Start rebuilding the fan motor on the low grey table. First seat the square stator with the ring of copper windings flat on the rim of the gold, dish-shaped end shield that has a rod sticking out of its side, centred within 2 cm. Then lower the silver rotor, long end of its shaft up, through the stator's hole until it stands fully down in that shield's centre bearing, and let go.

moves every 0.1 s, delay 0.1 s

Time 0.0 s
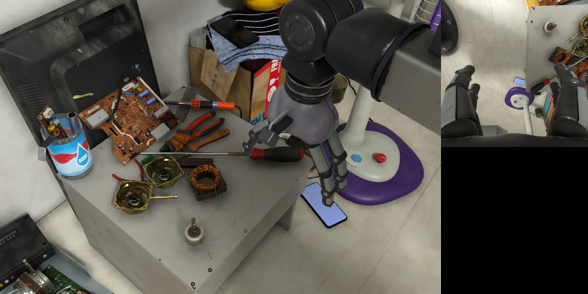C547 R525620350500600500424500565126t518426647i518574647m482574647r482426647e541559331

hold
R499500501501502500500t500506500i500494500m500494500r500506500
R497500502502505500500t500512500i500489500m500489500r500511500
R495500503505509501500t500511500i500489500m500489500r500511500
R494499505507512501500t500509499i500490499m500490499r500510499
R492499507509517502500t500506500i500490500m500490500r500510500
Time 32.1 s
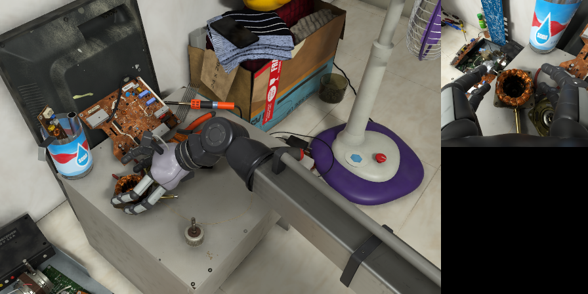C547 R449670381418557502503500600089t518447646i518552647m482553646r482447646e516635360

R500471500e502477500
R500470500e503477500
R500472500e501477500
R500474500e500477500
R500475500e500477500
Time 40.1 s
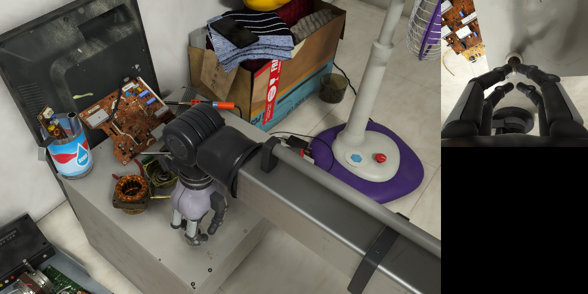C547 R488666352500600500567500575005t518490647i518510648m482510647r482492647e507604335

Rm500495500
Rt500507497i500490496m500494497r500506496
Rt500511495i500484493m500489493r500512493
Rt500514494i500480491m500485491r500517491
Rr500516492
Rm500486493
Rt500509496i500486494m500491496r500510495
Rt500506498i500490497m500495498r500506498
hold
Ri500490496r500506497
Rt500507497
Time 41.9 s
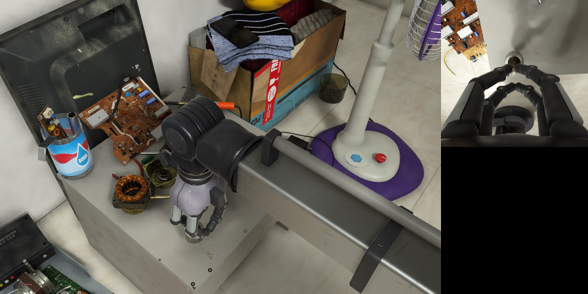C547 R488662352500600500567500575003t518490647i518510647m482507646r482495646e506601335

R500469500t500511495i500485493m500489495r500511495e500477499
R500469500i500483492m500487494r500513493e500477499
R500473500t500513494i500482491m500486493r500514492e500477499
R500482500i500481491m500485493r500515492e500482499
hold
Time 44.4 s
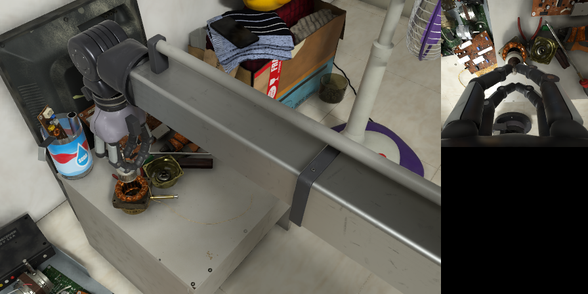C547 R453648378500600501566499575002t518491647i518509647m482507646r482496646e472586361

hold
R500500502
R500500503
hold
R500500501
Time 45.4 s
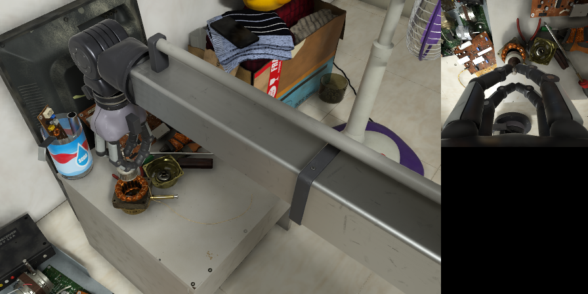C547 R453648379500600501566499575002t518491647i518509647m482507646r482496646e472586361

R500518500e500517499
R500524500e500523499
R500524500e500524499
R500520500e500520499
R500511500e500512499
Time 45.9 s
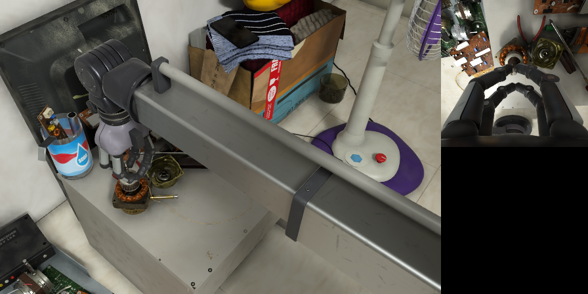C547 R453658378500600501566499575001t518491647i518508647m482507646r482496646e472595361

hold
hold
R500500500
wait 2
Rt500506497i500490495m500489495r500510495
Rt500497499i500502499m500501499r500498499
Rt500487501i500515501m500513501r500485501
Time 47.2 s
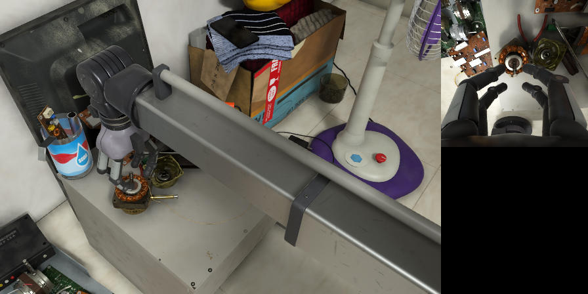C547 R453659379500600501566499575027t518478647i518521647m482522647r482478647e472598361

hold
Rm500499500
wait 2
R502500499t500502500i500497500m500497500r500503500
R504500497t500505499i500493498m500493498r500507498
R506500497499499500500t500502500i500498500m500498500r500502500
R505500497
Rr500499501
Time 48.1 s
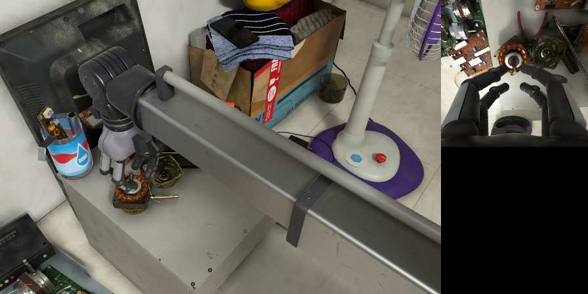C547 R455659378500600501566499575018t518483646i518517646m482517646r482483646e473598361

R501500499
hold
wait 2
R500502500
R500507500e500507500
R500512500e500512500
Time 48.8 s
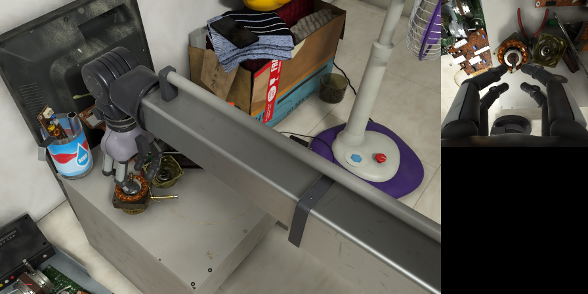C547 R456659377500600500565500576020t518482647i518518647m482518647r482482647e474598361

R500511500e500511500
hold
hold
hold
hold
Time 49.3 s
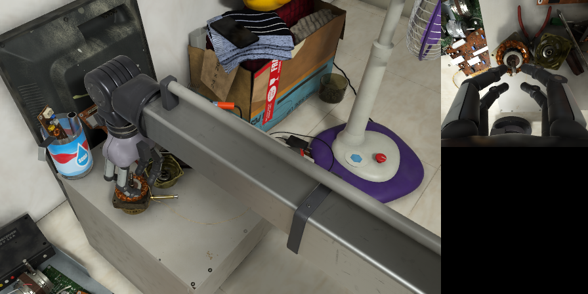C547 R456663377500600500565500576020t518482647i518518647m482518647r482482647e474602360

Rt500502500i500498500m500498500r500502500
Rt500505500i500495500m500495500r500505500
Rt500505500i500495500r500505500
Rt500505500i500495500m500495500r500505500
Rt500505500i500495500m500495500r500505500
Rt500505500i500495500m500495500r500505500
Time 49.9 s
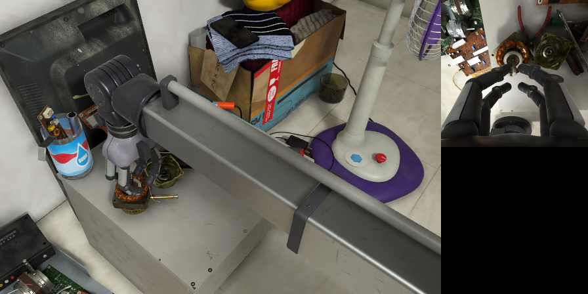C547 R456663377500600500565500576009t518488647i518513647m482513647r482487647e474602360

Rt500505500i500494500m500495500r500505500
Rt500500499i500499500m500495500r500505500
Rt500502499i500497499m500497500
Rt500506497i500491496m500495497r500506497
Rt500511496i500485494m500489494r500511494
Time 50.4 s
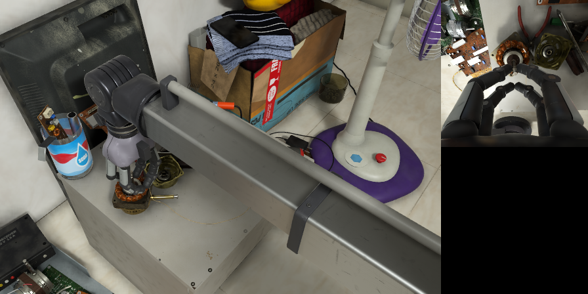C547 R456663377500600500565500576005t518490647i518511647m482507647r482493647e474602360

Rt500513494i500481491m500485492r500515492
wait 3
Rt500510496i500484493m500489495r500511495
Rt500507497i500489495m500494497r500506497
Rt500506498i500491496m500495498r500505498
hold
hold
Rt500503499i500495498m500497499r500503499
Rt500500499i500499500m500499500r500501500
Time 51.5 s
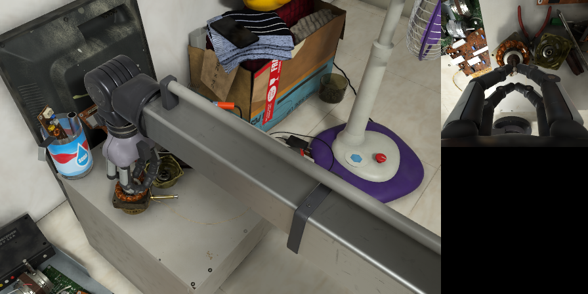C547 R456663377500600500565500576003t518491647i518510647m482506646r482494646e474602360

Rt500499500i500501500m500501500r500499500
Rt500499500i500502500m500502500r500498500
Rt500498500i500502500m500502500
Rt500497500i500503500m500503500r500497500
Rt500495500i500504500m500506500r500493500
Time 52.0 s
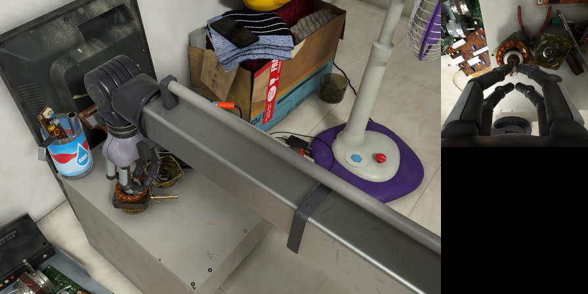C547 R456663377500600500565500576008t518488647i518513647m482509646r482492646e474602360

Ri500503499m500506500
Rm500505500r500495500
hold
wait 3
R499500501
hold
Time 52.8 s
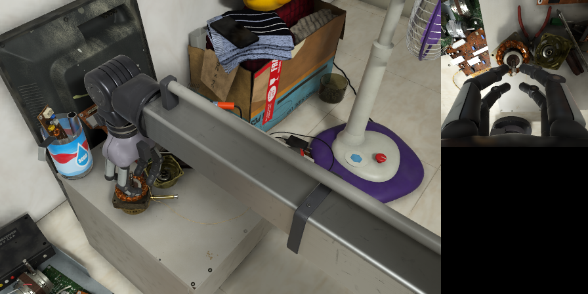C547 R456663377500600500565500576016t518484647i518516647m482515646r482485646e474602360

hold
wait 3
Rt500506499i500495500m500496500r500504500
hold
Rt500506500i500495500m500496500r500504500
Rt500504500i500495500m500496500r500504500
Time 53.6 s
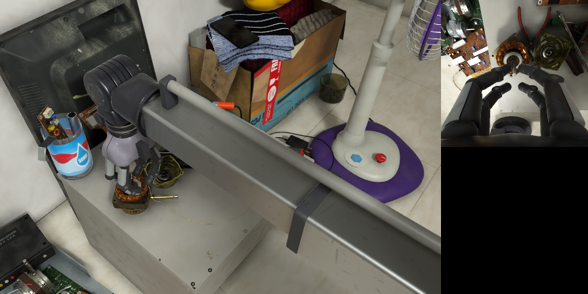C547 R455663377500600500565500576008t518488646i518513647m482513646r482487646e474602361

Rt500499500i500498500m500496500r500504500
Ri500500499m500496500r500504500
Ri500500499m500496500r500505500
Rm500496500
Rt500504499i500493498m500496498r500504498
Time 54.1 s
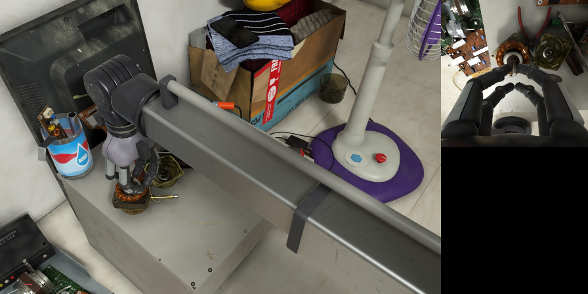C547 R455663377500600500565500576007t518488647i518511646m482508646r482493647e474602361

Rt500509496i500487495m500490494r500510494
Rt500512495i500482493m500485492r500515492
Rt500512495i500484493
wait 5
R500499500
R500497500
R500496500
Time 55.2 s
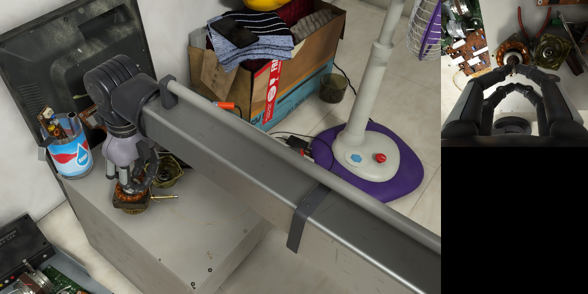C547 R455663377500600500565500576002t518490646i518509646m482506645r482495645e474601361

R500497500
hold
hold
hold
R499499500
R498499501
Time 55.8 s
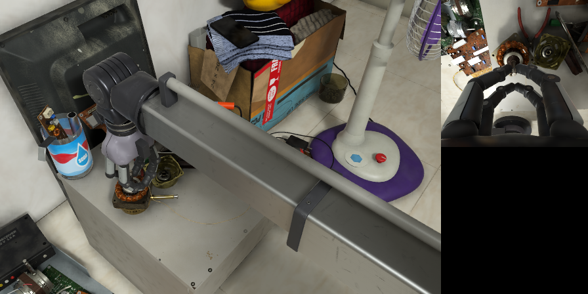C547 R455662377500600500565500576002t518490646i518509646m482506645r482495645e474601361

R497500501
R498500501
R498499501
R498499501
hold
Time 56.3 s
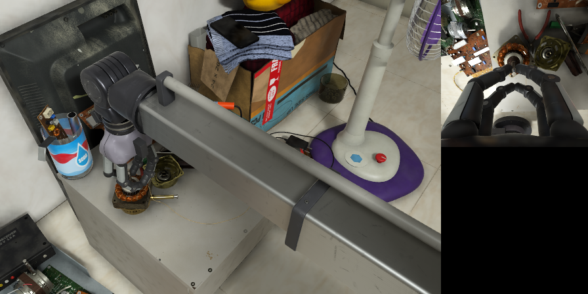C547 R454662378500600500565500576002t518490646i518509646m482506645r482495645e473600361

R498500500
hold
hold
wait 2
R500501500
R500503500e500504500
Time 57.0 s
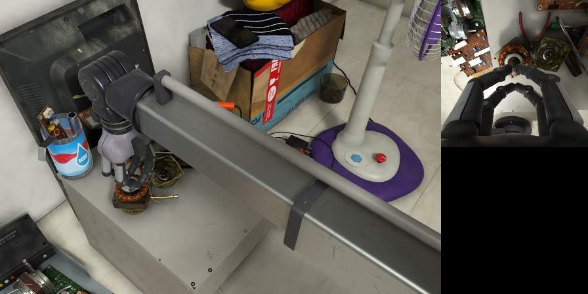C547 R454662378500600500565500576002t518490646i518509646m482506645r482495645e472600361

R500505500e500505500
hold
hold
hold
hold
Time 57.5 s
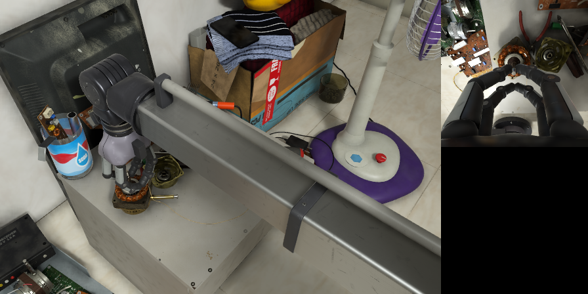C547 R454663378500600500565500576002t518490646i518509646m482506645r482495645e472602361

hold
hold
hold
hold
R500501500
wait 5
R500501500
R500502500
R500503500
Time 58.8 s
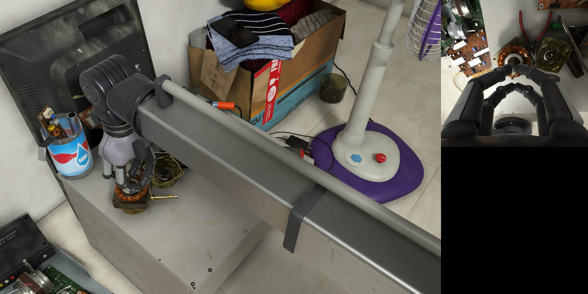C547 R454664378500600500565500576002t518490646i518509646m482506645r482495645e472602361

R500504500
R500504500
R500504500
R500503500
R500503500
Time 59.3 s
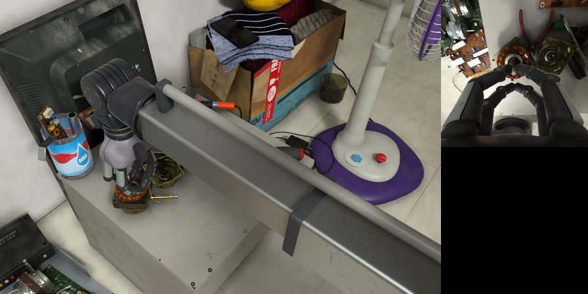C547 R454666378500600500565500576002t518490646i518509646m482506645r482495645e472604361

hold
R500499500
hold
hold
hold
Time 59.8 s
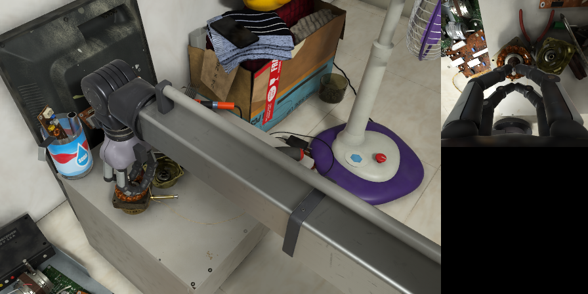C547 R454666378500600500565500576002t518490646i518509646m482506645r482495645e472604361

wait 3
R500501500
hold
R500501500
hold
hold
R500501500t500508496i500489495m500490495r500510495
Rt500502499i500497499m500497499r500503499
Rt500499500i500501500m500501500r500499500
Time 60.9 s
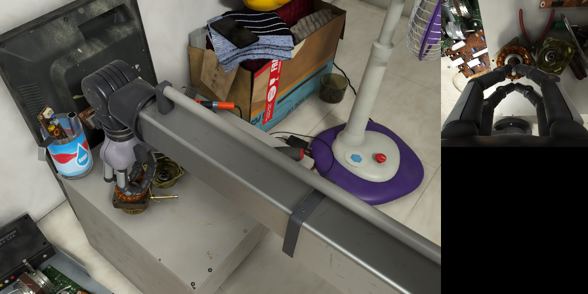C547 R454666378500600500565500576002t518490646i518509646m482506645r482495645e472605361

Rt500499500i500501500m500501500r500499500
Rt500498500i500502500m500502500r500498500
Rt500498500i500502500m500502500r500498500
Rt500494500i500506500m500507500r500492500
Rt500489500i500511500m500513500r500486500
Rt500490500i500512500m500514501r500486501
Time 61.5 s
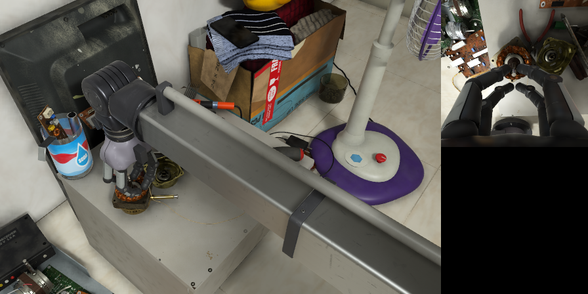C547 R454666378500600500565500576009t518487647i518512646m482509646r482491646e472605361

hold
hold
Rr500498500
hold
R502500498502500502500m500501500r500499500
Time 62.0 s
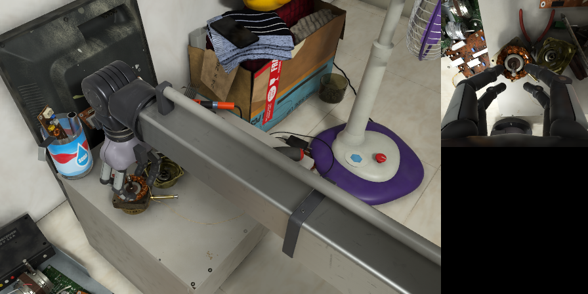C547 R454666378500600500565500576033t518476647i518525646m482523647r482476647e472605361

R504500496504500504500
R507499494506500507500
R509498493508500509500
R511496491510500512500
R513493489511500514500
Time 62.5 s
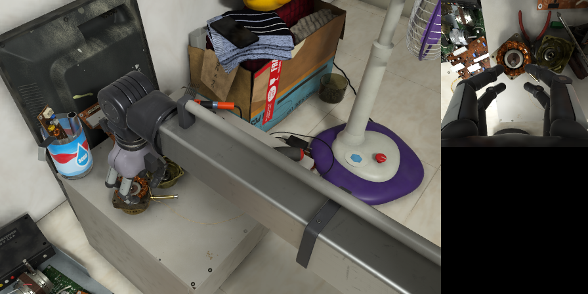C547 R456666376491599508565499576033t518476647i518525646m482524647r482476647e480605355

R514490488512500515500
R513487488513500515500
R513484489513500515500
R513482489512500514500
R513480489512500514500
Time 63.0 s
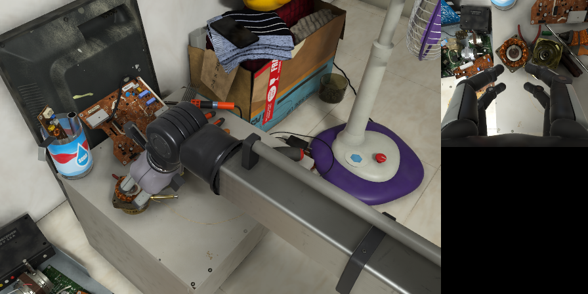C547 R462660371467590529566500576033t518476647i518525646m482524647r482476647e501605337

R512478490513500515500
R512475490513500515500
R512474490512500514500
R510475491511500513500
R508480493509500511500
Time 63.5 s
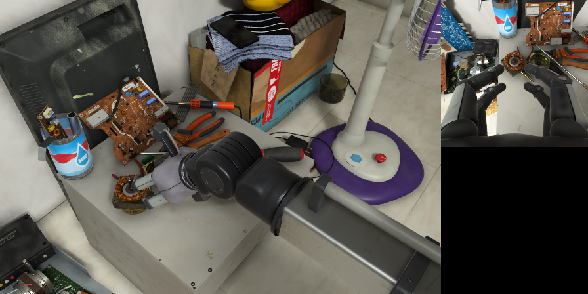C547 R468647366445568548566500575033t518476647i518525646m482524647r482476647e519605321

R505485496507500508500
R504488497505500505500
hold
hold
R500500500500500501500
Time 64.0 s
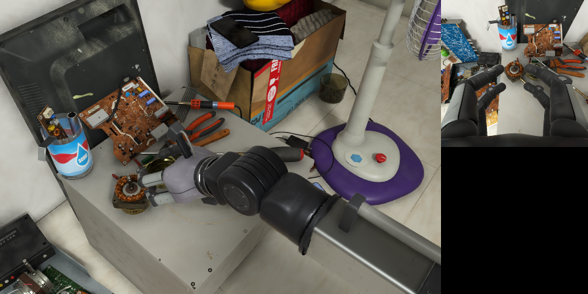C547 R470640364439558554566500575033t518476647i518525646m482524647r482476647e527605314

hold
hold
hold
hold
hold
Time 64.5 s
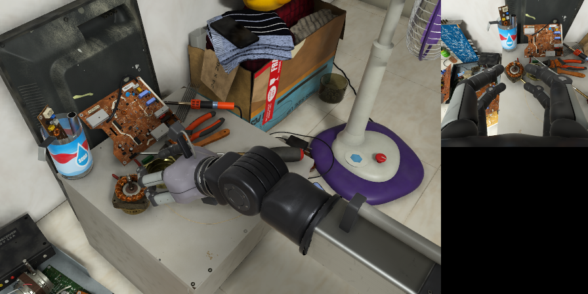C547 R470640364438557554566500575033t518476647i518525646m482524647r482476647e527605314

hold
hold
hold
hold
hold
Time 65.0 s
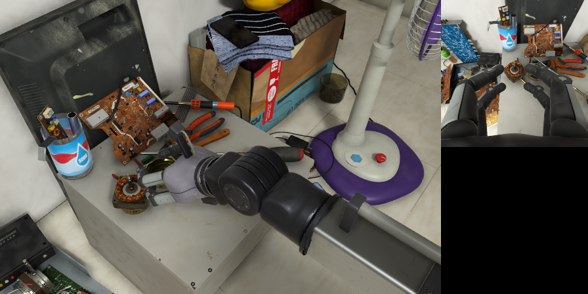C547 R470640364438557554566500575033t518476647i518525646m482524647r482476647e527605314

done
